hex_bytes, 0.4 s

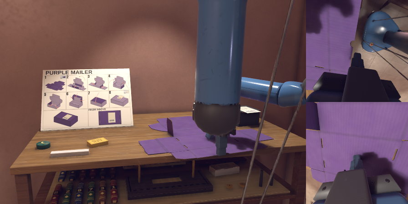R 232 363 1042, -27 96 6, 81 19 55, 0. L 233 357 859, 4 100 4, 30 2 -95, 0. Base. Camera 380, 0 21 98, 100 0 0

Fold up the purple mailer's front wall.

7CB804801800800800FFF7E37EA8747ED80781DFF6800800800
